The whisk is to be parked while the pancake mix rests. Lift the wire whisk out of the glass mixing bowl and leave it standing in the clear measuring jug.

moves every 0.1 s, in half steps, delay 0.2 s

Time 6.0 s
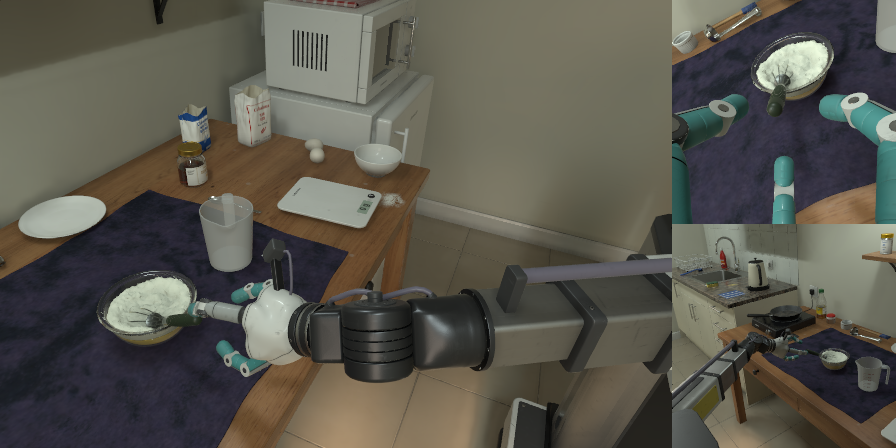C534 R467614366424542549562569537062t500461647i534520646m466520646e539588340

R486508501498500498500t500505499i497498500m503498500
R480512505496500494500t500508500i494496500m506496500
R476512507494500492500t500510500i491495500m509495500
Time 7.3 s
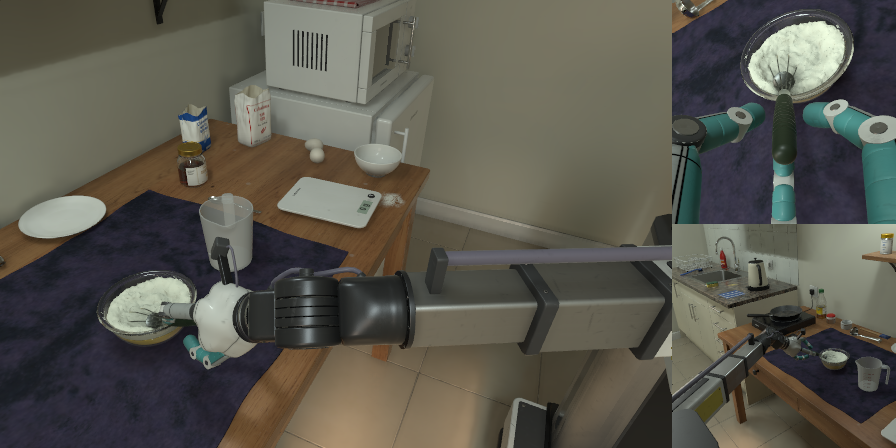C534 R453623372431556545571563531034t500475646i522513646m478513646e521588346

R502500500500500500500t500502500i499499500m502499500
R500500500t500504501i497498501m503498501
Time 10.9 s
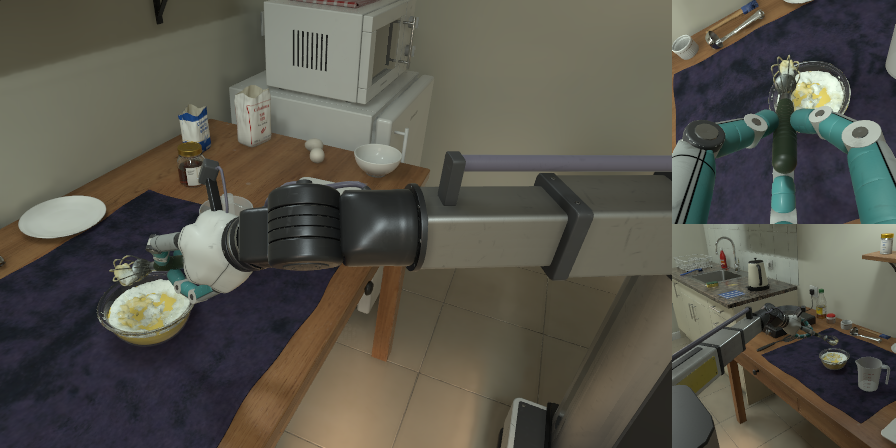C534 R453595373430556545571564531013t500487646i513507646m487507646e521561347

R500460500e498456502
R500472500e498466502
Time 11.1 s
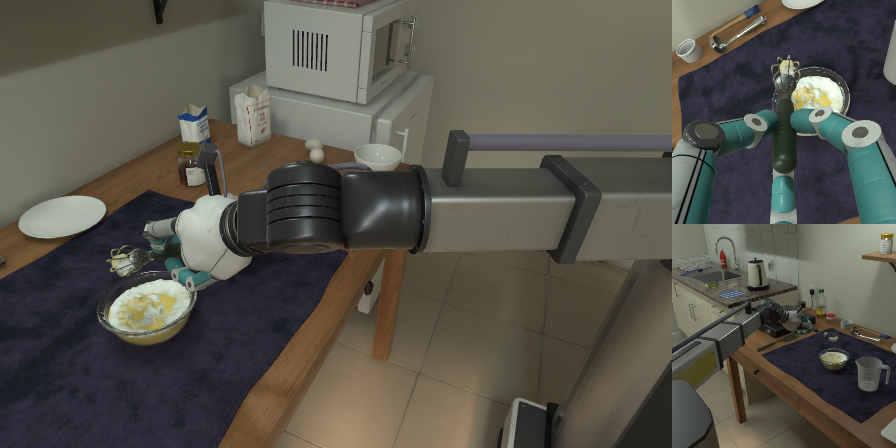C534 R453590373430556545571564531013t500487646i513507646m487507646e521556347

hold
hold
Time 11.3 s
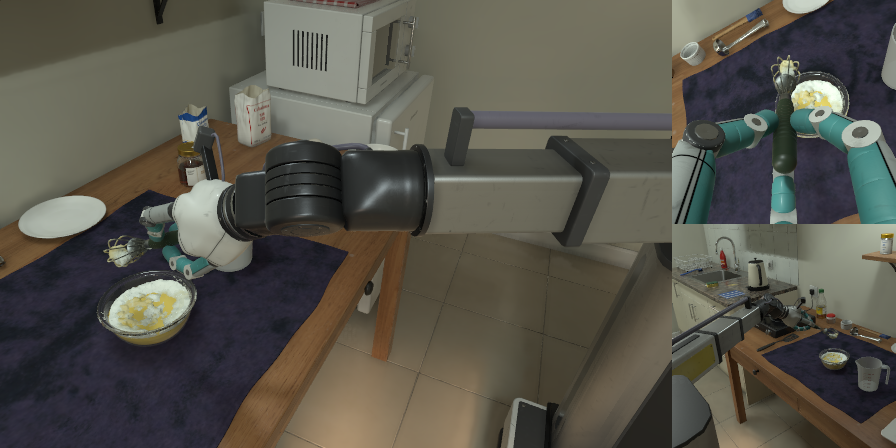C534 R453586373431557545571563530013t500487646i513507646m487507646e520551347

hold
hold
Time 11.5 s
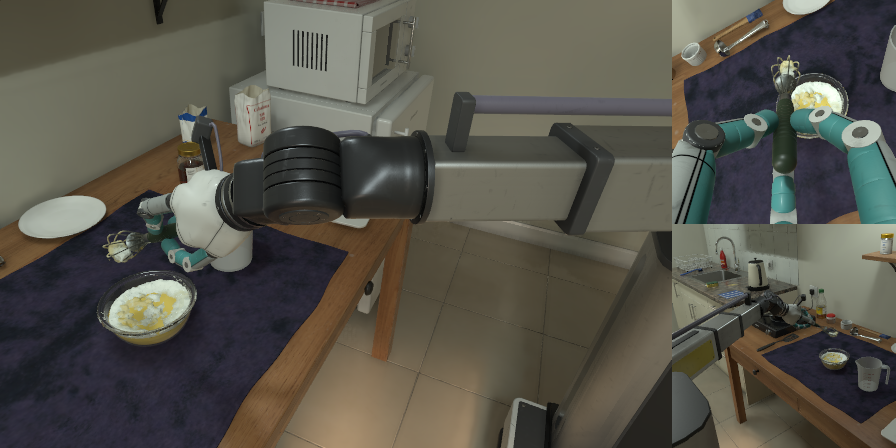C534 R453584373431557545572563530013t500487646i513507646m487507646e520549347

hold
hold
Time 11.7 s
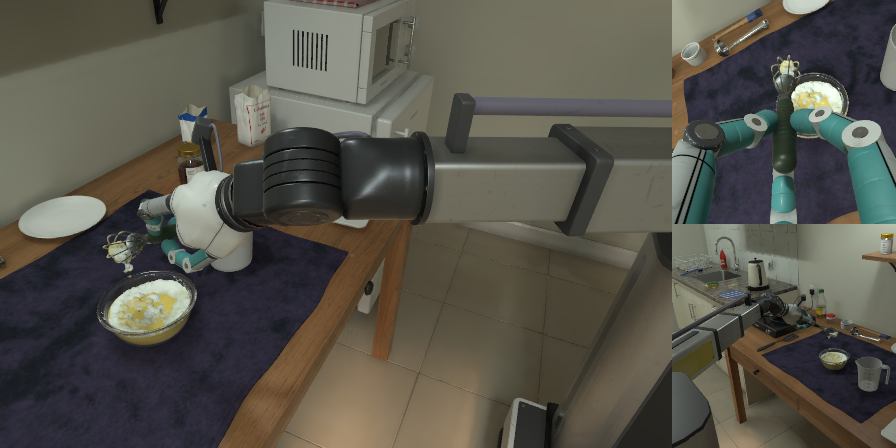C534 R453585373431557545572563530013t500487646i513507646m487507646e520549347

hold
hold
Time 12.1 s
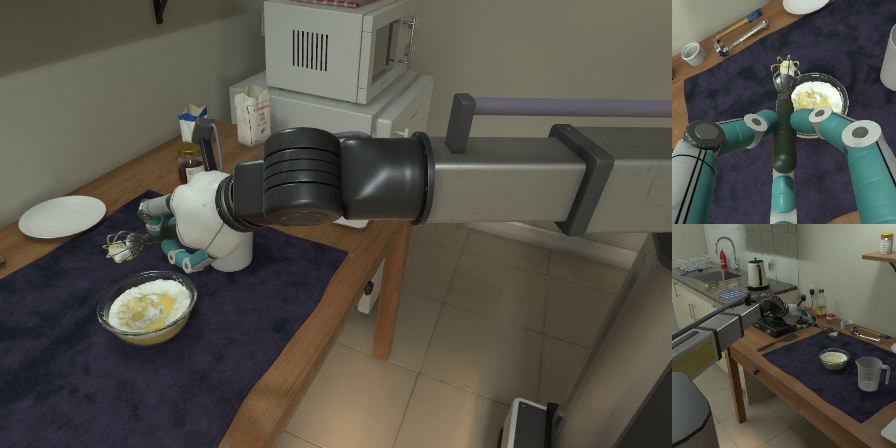C534 R453585373431557545572563530013t500487646i513507646m487507646e520549347

hold
hold
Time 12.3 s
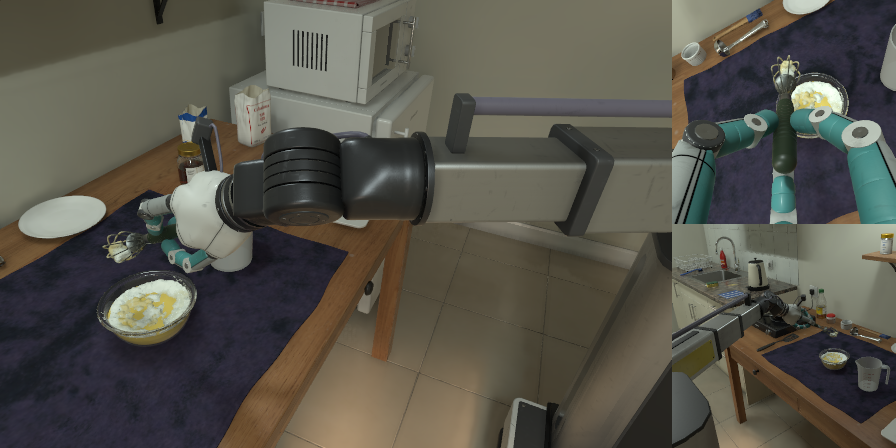C534 R453585373431557545572563530013t500487646i513507646m487507646e520549347

hold
hold
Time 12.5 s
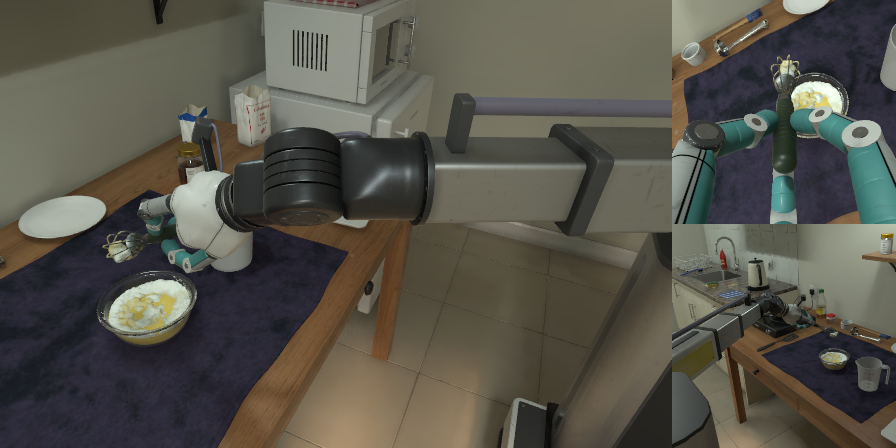C534 R453585373431557545572563530013t500487646i513507646m487507646e520549347

hold
hold
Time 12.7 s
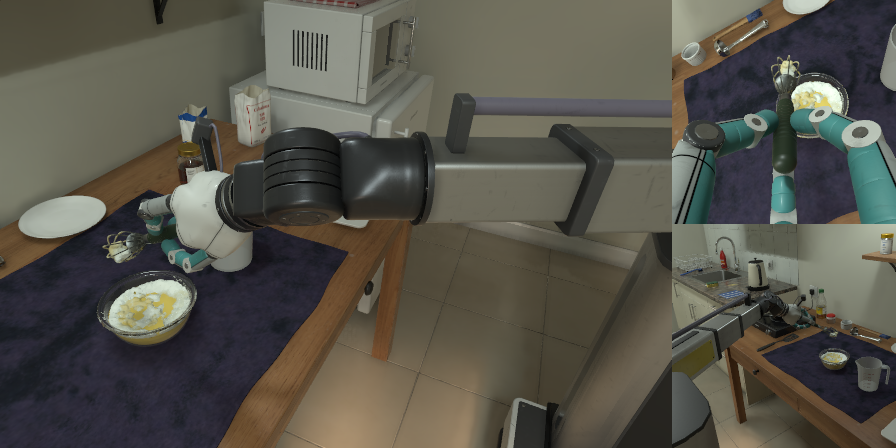C534 R453585373431557545572563530013t500487646i513507646m487507646e520549347

hold
hold
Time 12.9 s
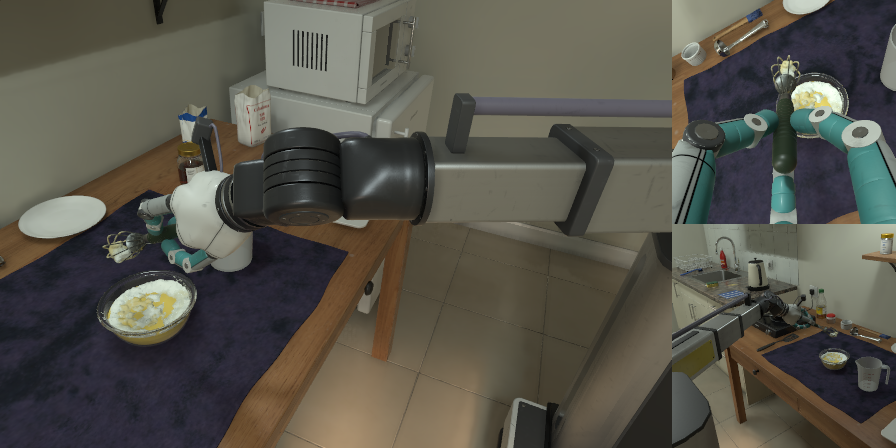C534 R453585373431557545572563530013t500487646i513507646m487507646e520549347

hold
hold
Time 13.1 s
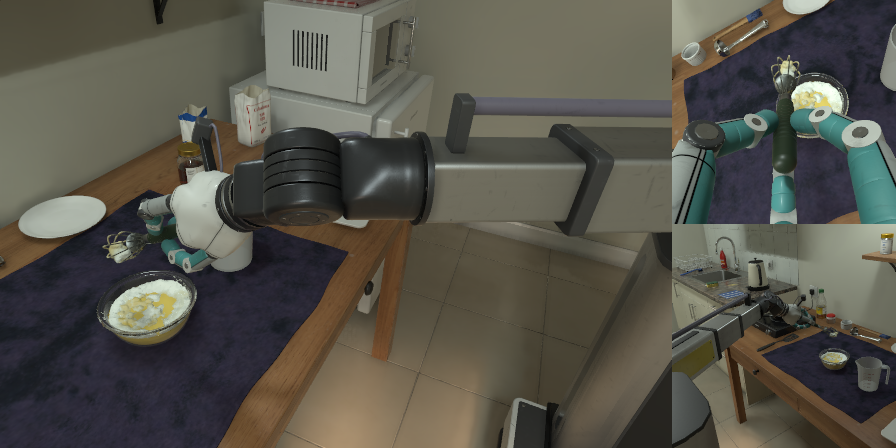C534 R453585373431557545572563530013t500487646i513507646m487507646e520549347

hold
hold
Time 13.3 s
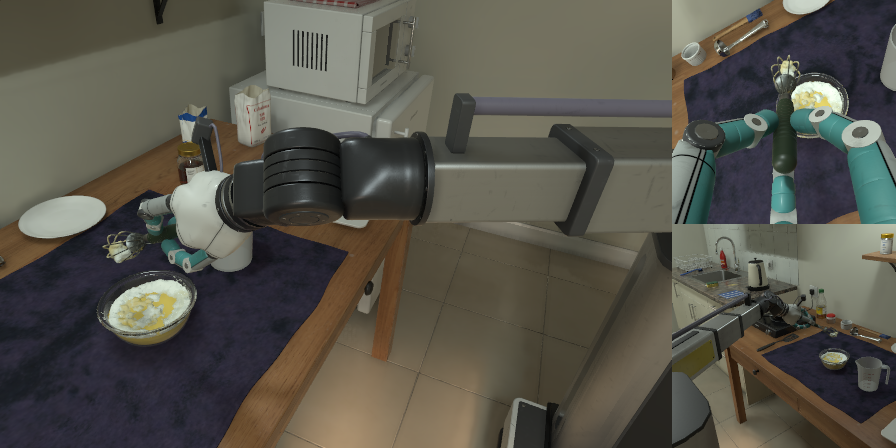C534 R453585373431557545572563530013t500487646i513507646m487507646e520549347

hold
hold
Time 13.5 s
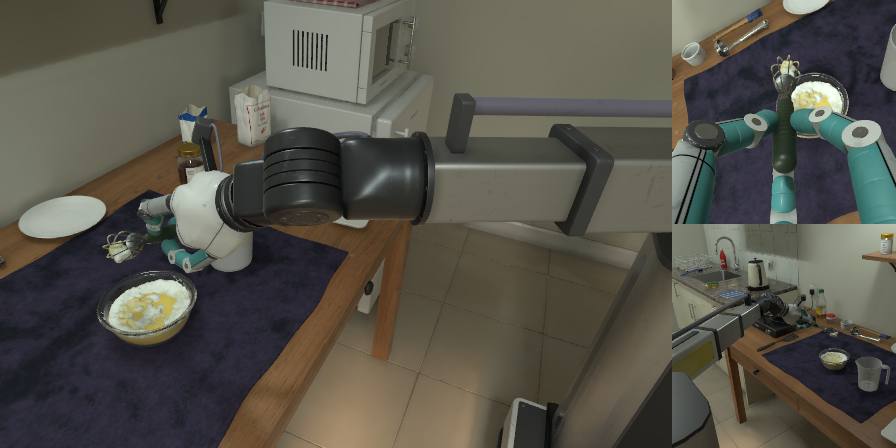C534 R453585373431557545572563530013t500487646i513507646m487507646e520549347

hold
hold
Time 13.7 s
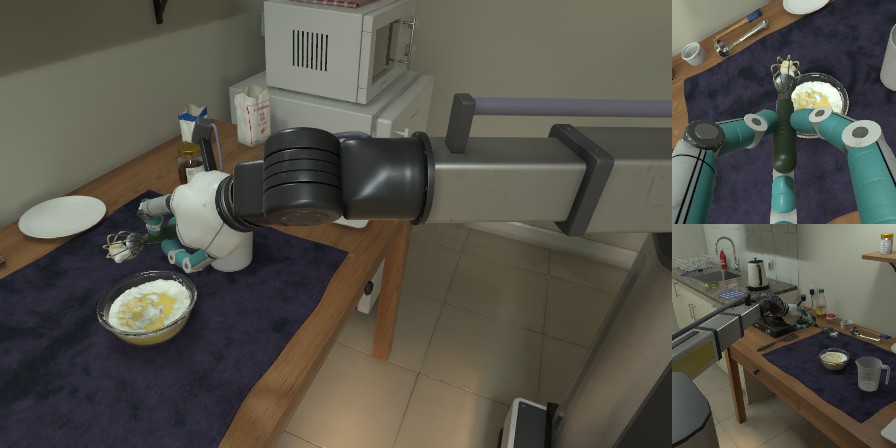C534 R453585373431557545572563530013t500487646i513507646m487507646e520549347

R502498502
R505500512498506500500
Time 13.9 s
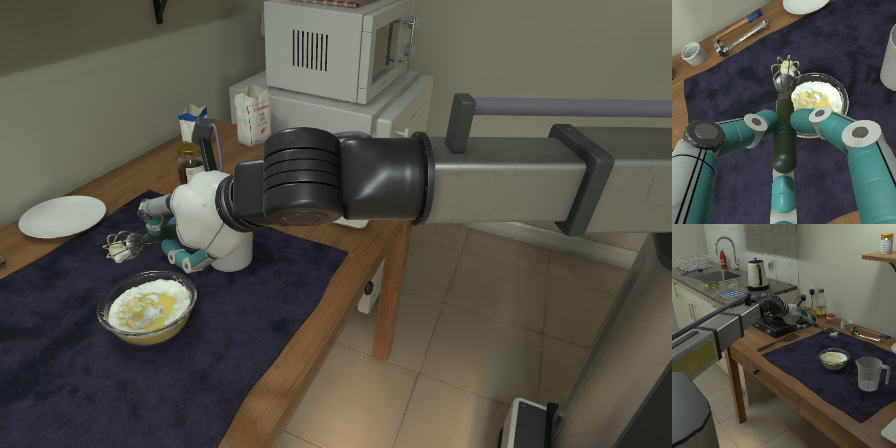C534 R453585373431557545572563530013t500487646i513507646m487507646e520549347

R511502525498512500500
R514504537496518500500
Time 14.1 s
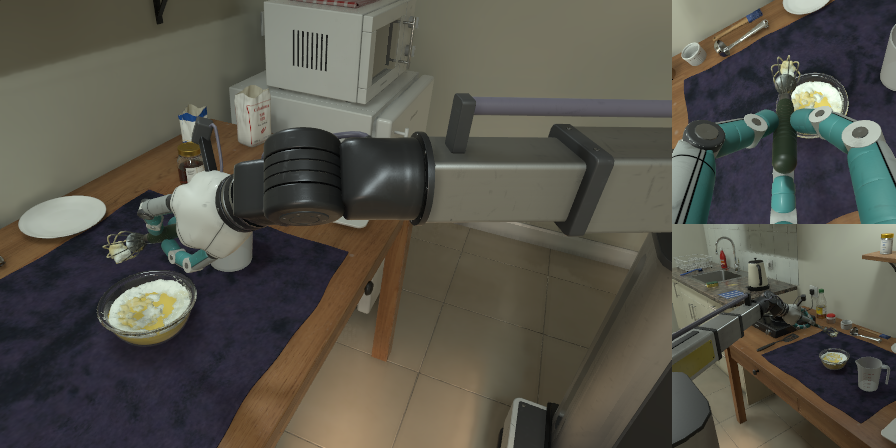C534 R453585373431557545572563530013t500487646i513507646m487507646e520549347

R517504549496522500500
R521504559496528500500
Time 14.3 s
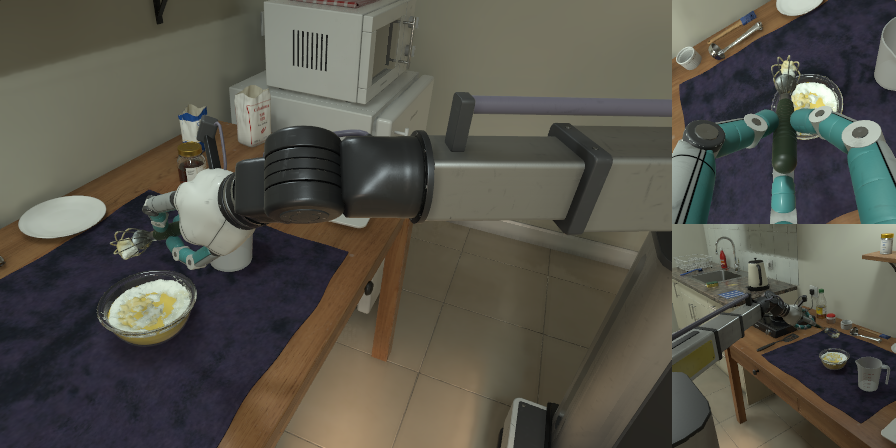C534 R454585376433558547573563526013t500487646i513507646m487507646e520549348

R523504563496530500500
R522504565496532502500
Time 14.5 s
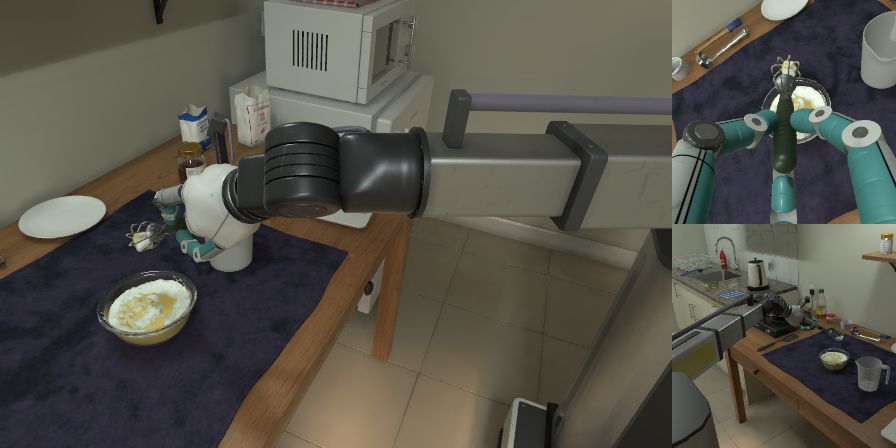C534 R456585381437558551575564519013t500487646i513507646m487507646e520549350

R520502567496532502500
R520500569498532502500i486494493
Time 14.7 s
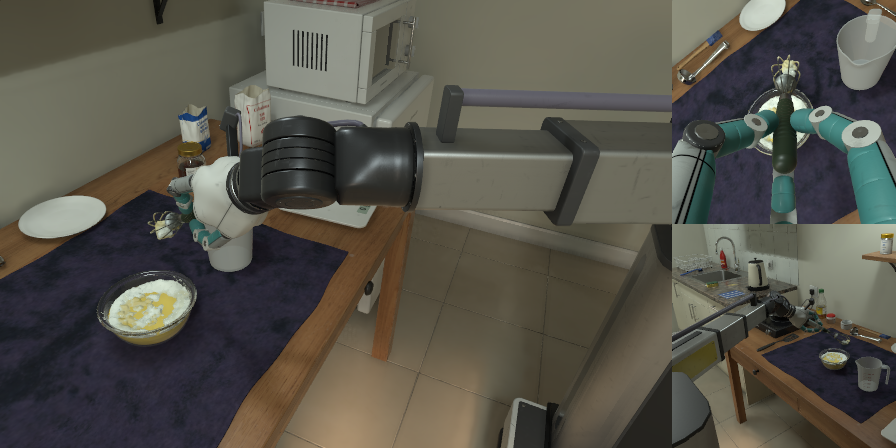C534 R459586388443559557576564510013t500487646i513507646m487507646e519549353

R518500567498530502500
R517498561498526502500
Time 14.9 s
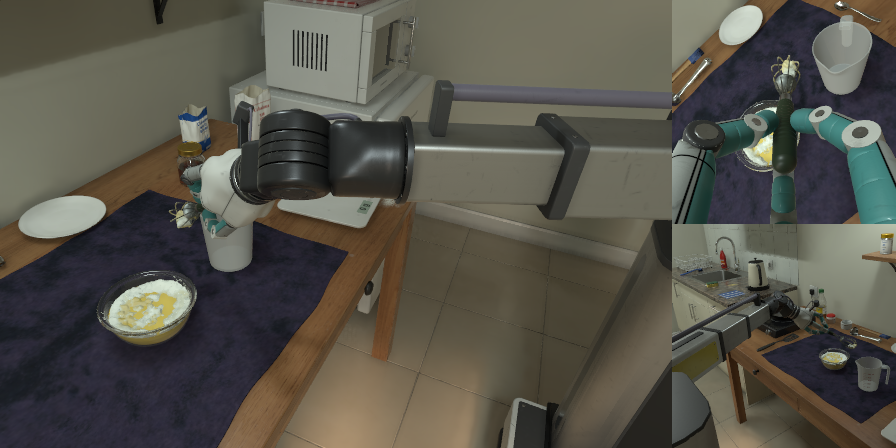C534 R461586395450560562576565499013t500487646i513507646m487507646e517549357

R513498551500522502500
R508498535500518502500
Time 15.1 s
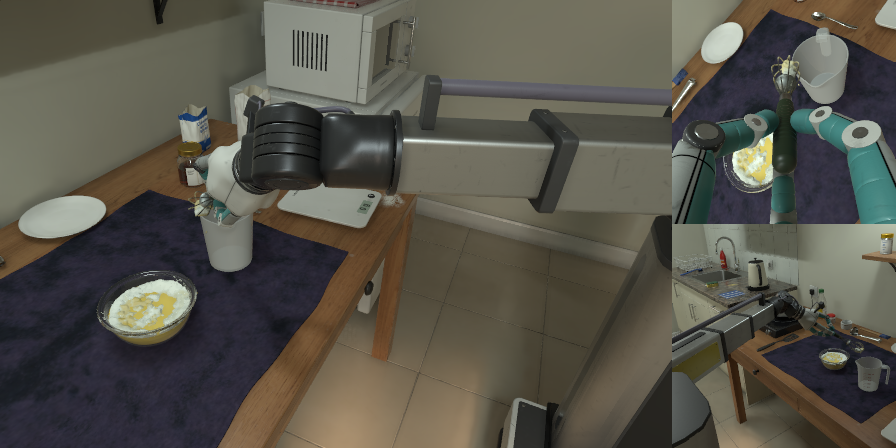C534 R463586403457560567575565490013t500487646i513508646m487507646e515549361

R507498524500512502500
R503498512
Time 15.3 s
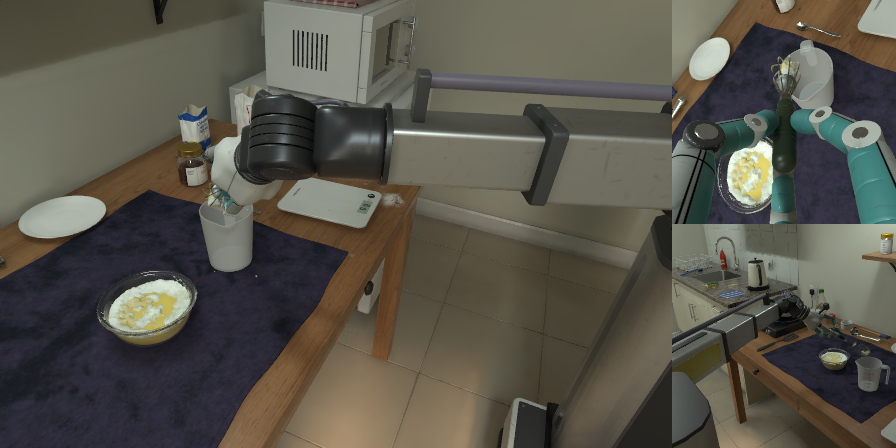C534 R465586409462560570573566483013t500487646i513508646m487507646e514549364

hold
hold
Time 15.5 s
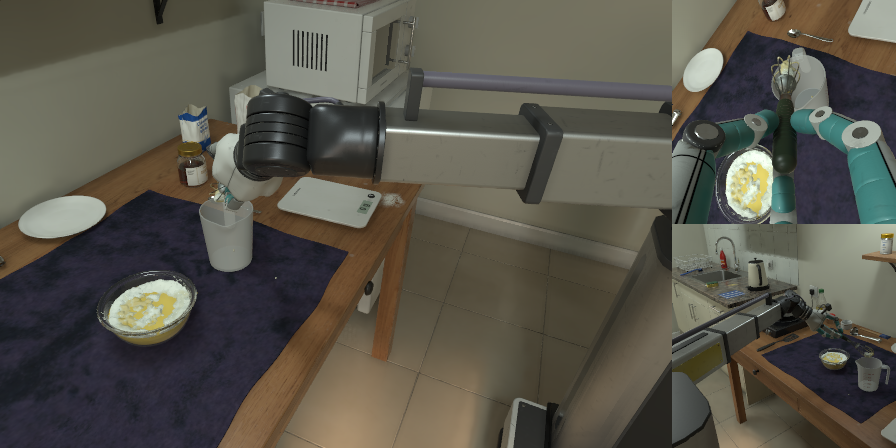C534 R466586412465560572572567480013t500487646i512508646m487507646e513549366

hold
hold
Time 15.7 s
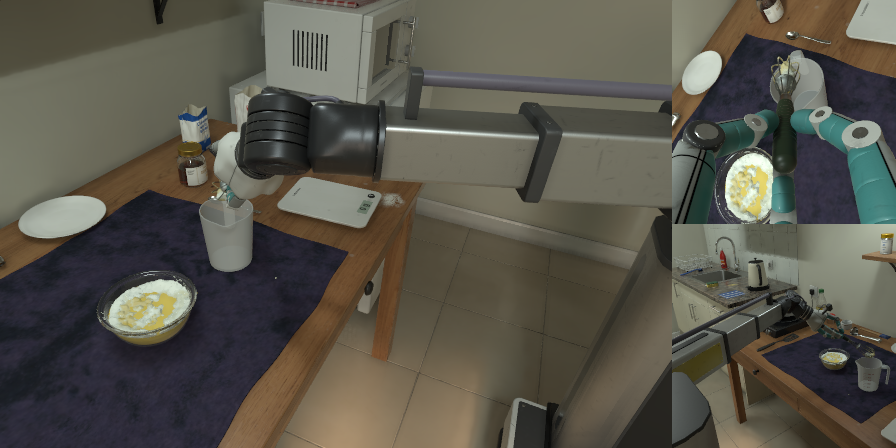C534 R466586412465560572572567480013t500487646i512508646m487507646e513549366

hold
hold
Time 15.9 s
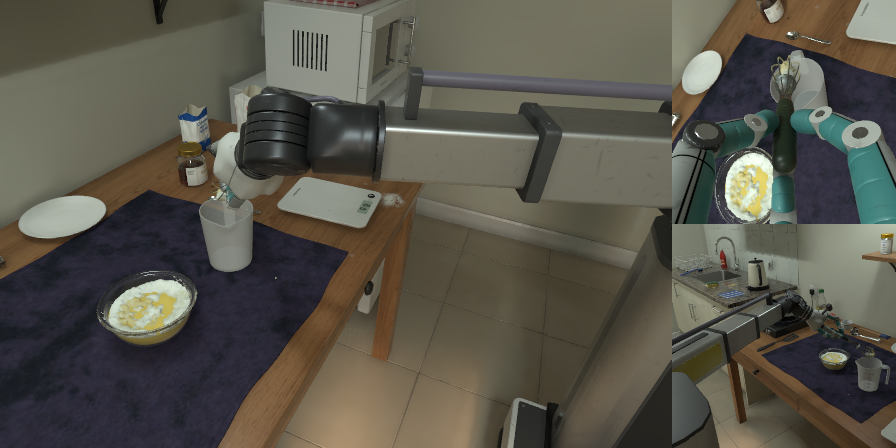C534 R466586412465560572572567480013t500487646i512508646m487507646e513549366

hold
hold
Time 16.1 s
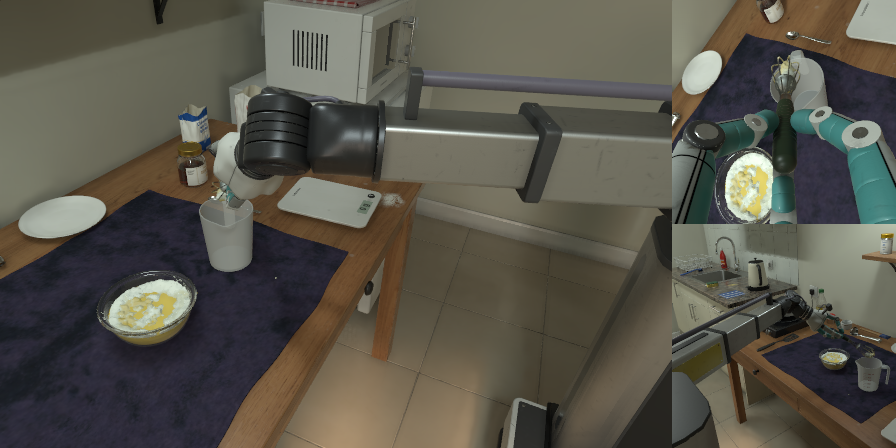C534 R466586412465560572572567480013t500487646i512508646m487507646e513549366

hold
hold
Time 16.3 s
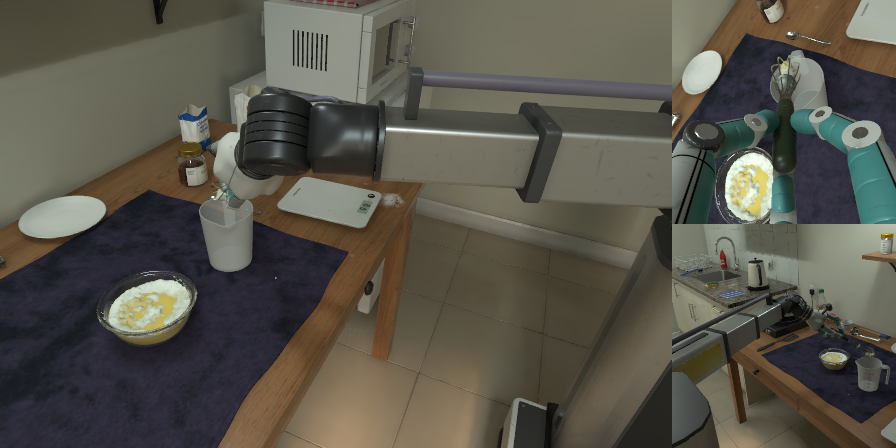C534 R466586412465560572572567480013t500487646i512508646m487507646e513549366

hold
hold
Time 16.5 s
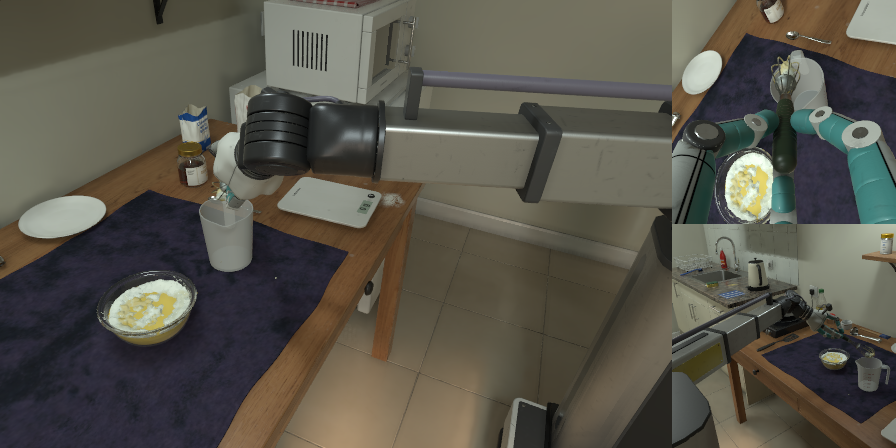C534 R466586412465560572572567480013t500487646i512508646m487507646e513549366

hold
hold
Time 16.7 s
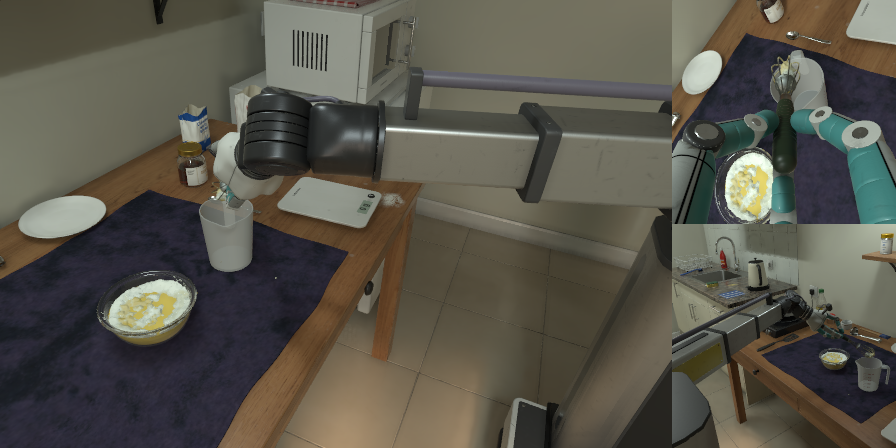C534 R466586412465560572572567480013t500487646i512508646m487507646e513549366

hold
Ri487493493m514494493
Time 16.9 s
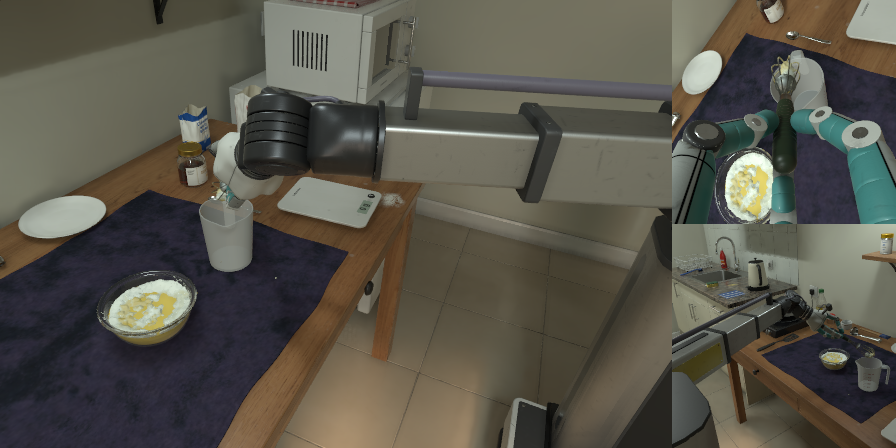C534 R466586412465560572572567480013t500487646i512508646m487507646e513549366

hold
hold
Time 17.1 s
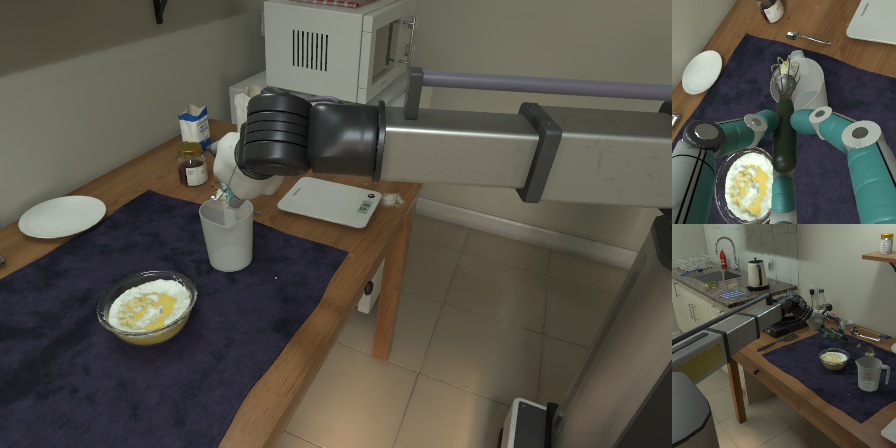C534 R466586412465560572572567480013t500487646i512508646m487507646e513549366

hold
hold
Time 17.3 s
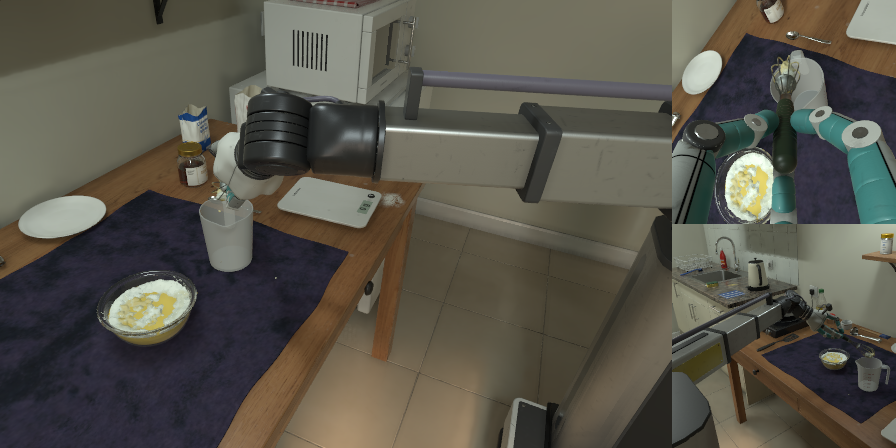C534 R466586412465560572572567480013t500487646i513507646m487508646e513549366

hold
hold
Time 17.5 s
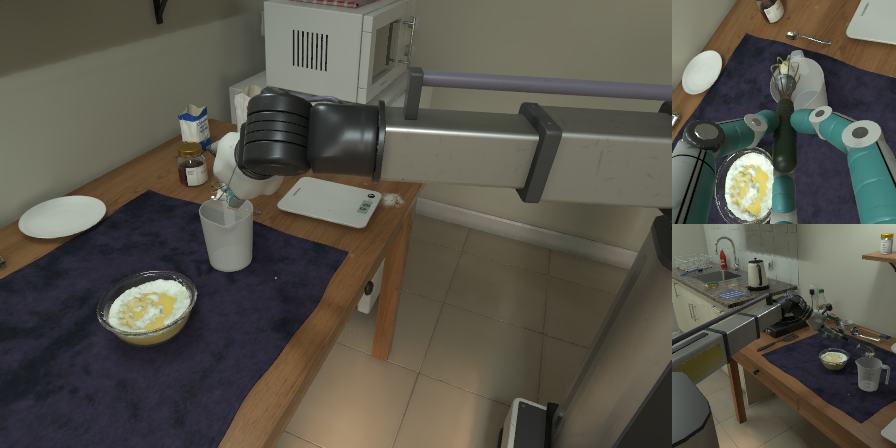C534 R466586412465560572572567480013t500487646i513507646m487508646e513549366

hold
hold
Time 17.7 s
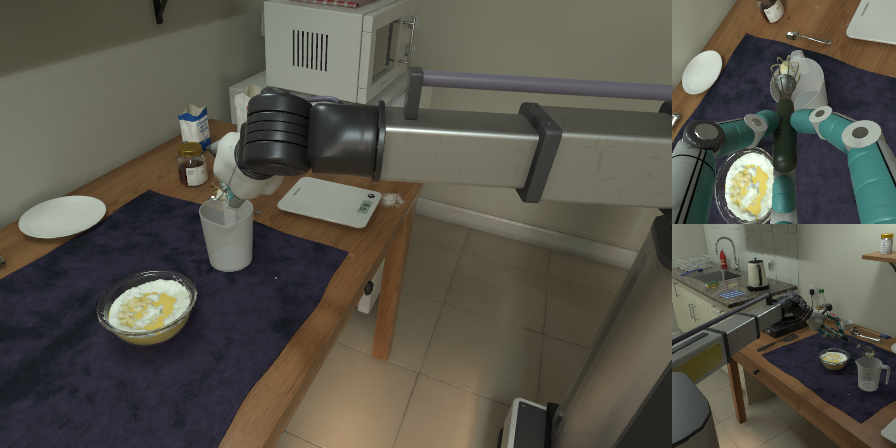C534 R466586412465560572572567480013t500487646i513507646m487508646e513549366

hold
hold
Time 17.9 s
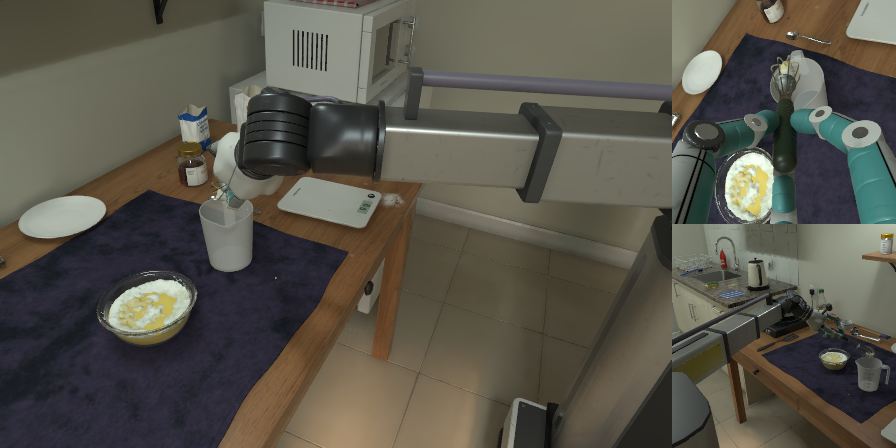C534 R466586412465560572572567480013t500487646i513507646m487508646e513549366

hold
hold
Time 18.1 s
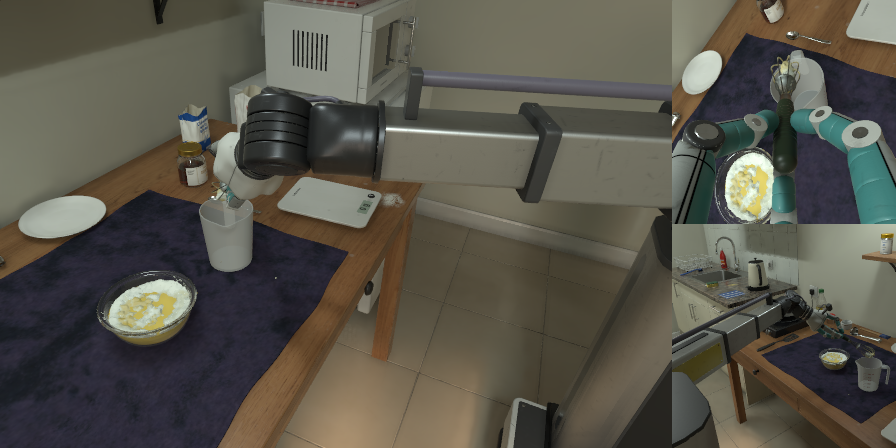C534 R466586412465560572572567480013t500487646i513507646m487508646e513549366

R498506506496500498500
R495514512492500496500
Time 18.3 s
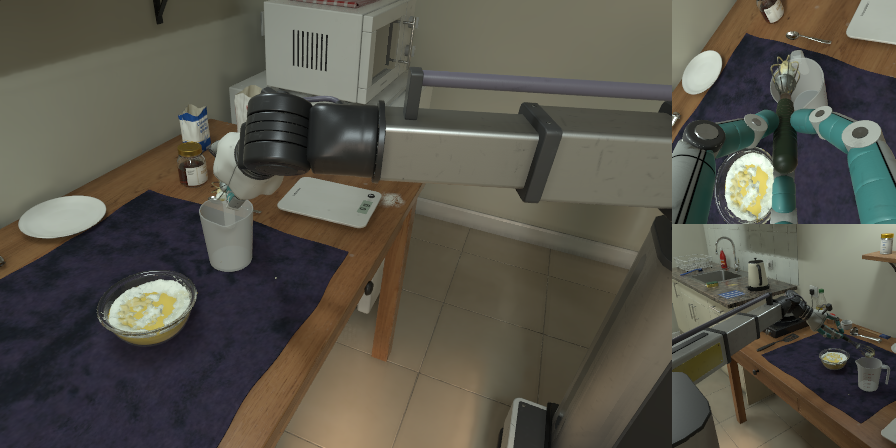C534 R466586412465560572572567480013t500487646i513507646m487508646e513549366

R495520516488500495500
R493522518486500493500
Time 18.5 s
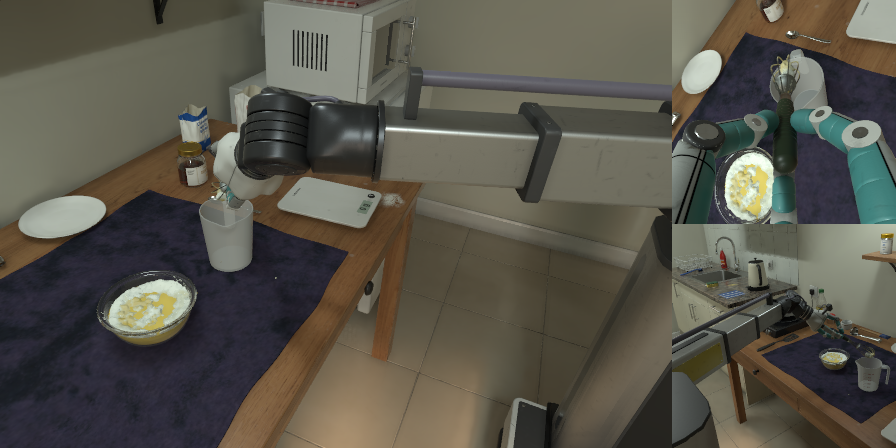C534 R466587412465561572572566479013t500487646i513507646m487508646e512549367

R491526524482500493500
R489530525480500491500
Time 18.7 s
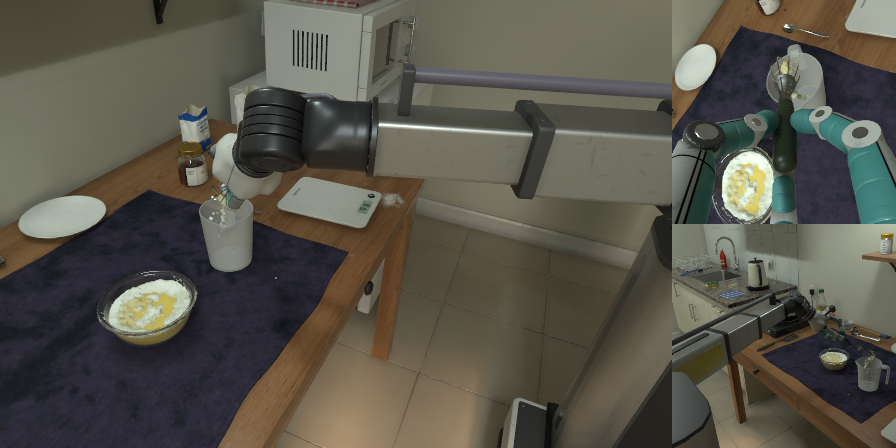C534 R465589414467564569573564476013t500487646i513507646m487508646e511549369

R488530527478500491500
R486530527478500491500
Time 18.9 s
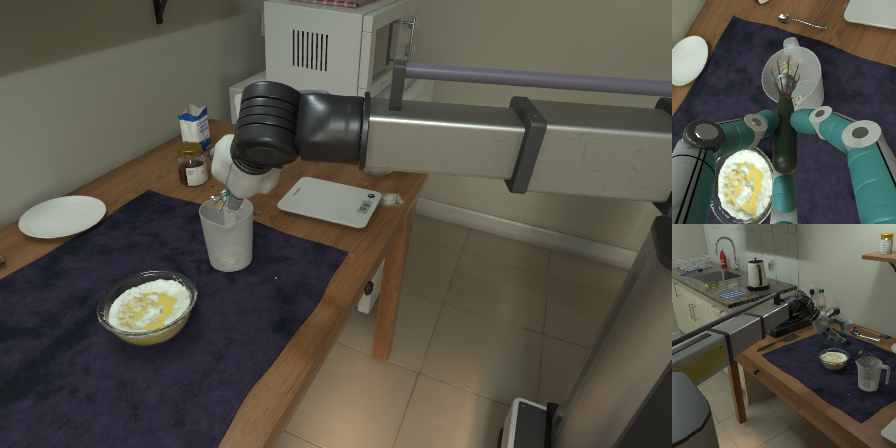C534 R464592416468569565575560473013t500487646i513507646m487508646e509549373

R486530529478500491500
R488528527478500491500
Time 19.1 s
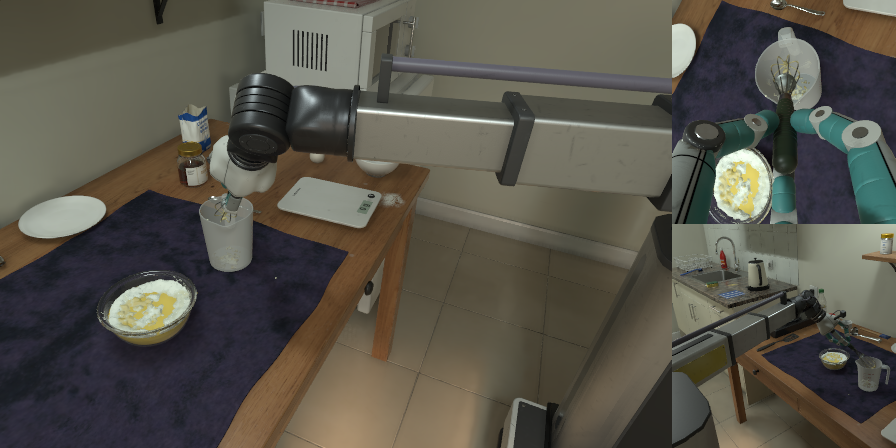C534 R463596419471575559577555468013t500487646i513507646m487508646e506549379

R489526525480500491500
R489524523480500491500m513492493
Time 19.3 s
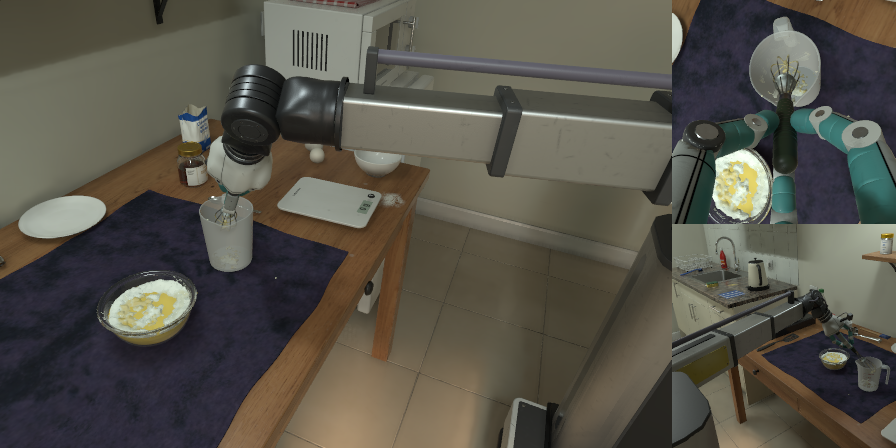C534 R462599422474581553579549464013t500487646i513507646m487508646e503549385

R491520524480500491500
R491516520482500491500
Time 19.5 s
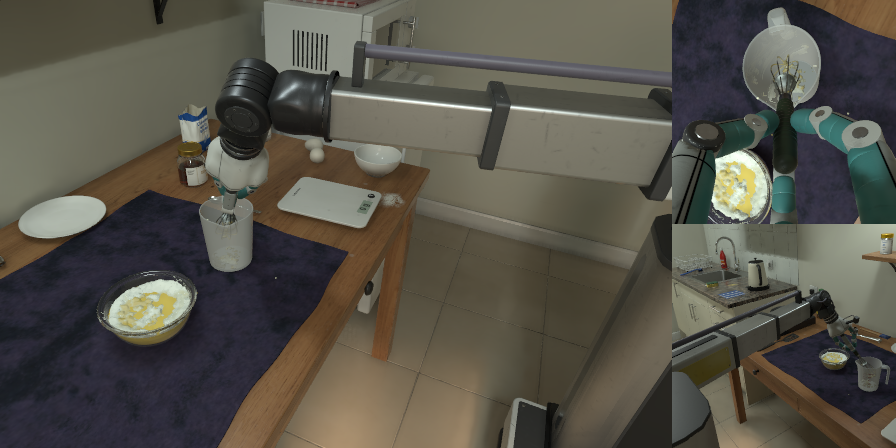C534 R461602425476585546580544460013t500487646i513507646m487508646e500549391

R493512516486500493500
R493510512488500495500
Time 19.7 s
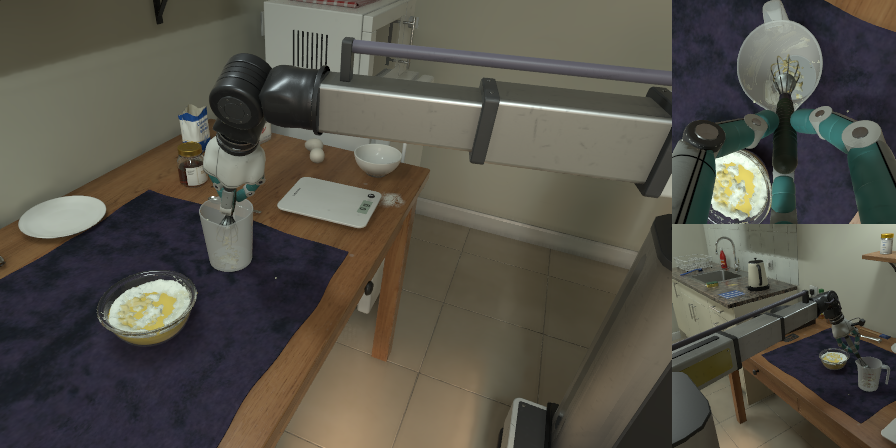C534 R460604427479589540582538457013t500487646i513507646m487507646e497549396

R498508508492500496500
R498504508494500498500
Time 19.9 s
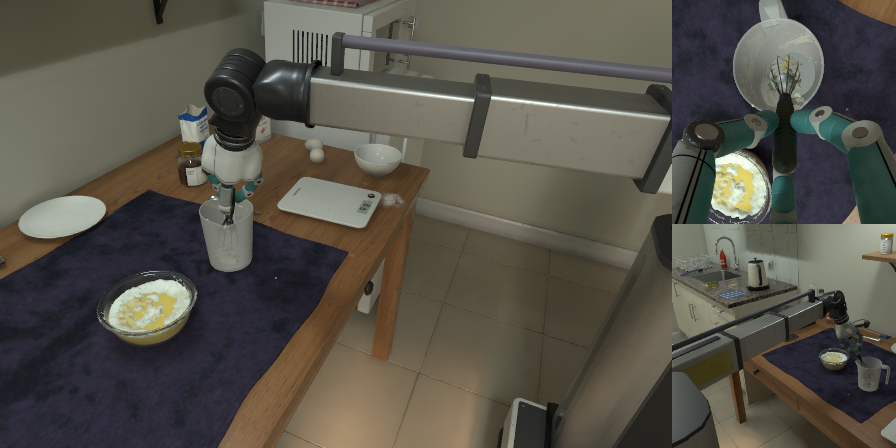C534 R459606429482592535583533455013t500487646i513507646m487507646e494549401

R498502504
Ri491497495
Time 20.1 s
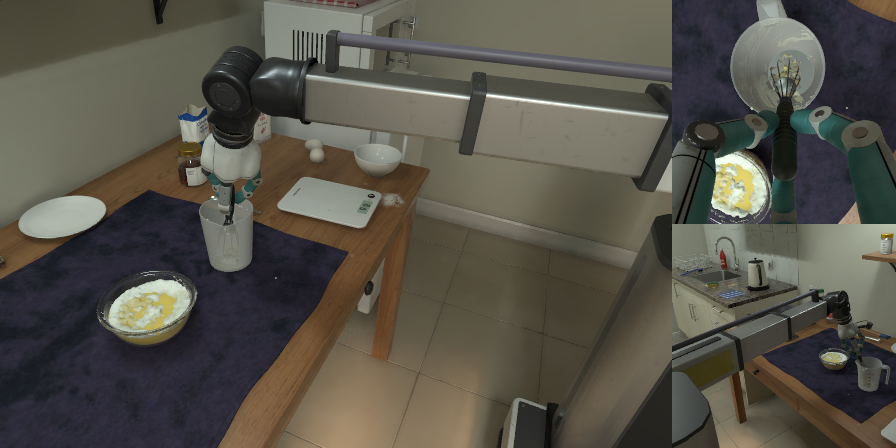C534 R459607430483593532583531454011t500488646i512507646m487507646e493549403

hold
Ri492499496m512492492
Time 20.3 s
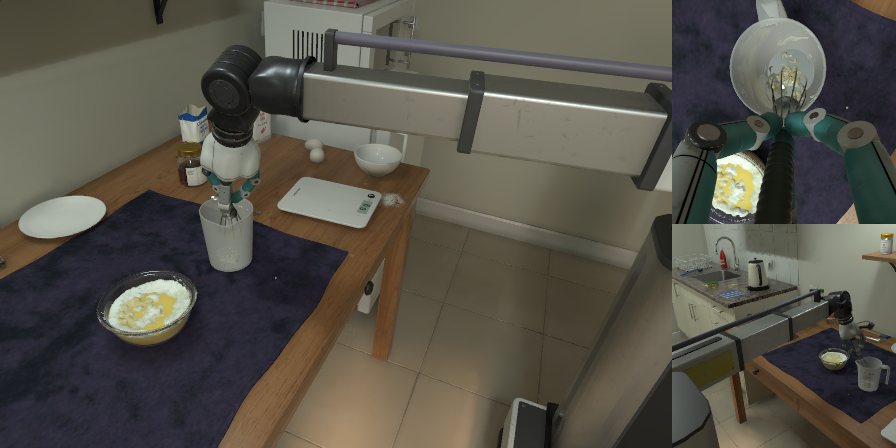C534 R458607430484594530583530453007t500489645i509504644m488507646e493549404

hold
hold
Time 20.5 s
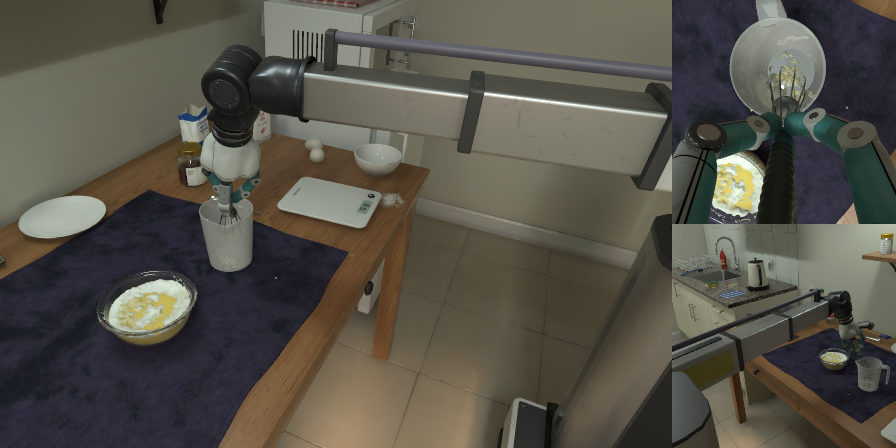C534 R458607430484594530583530453007t500490645i509504644m488507646e493549404

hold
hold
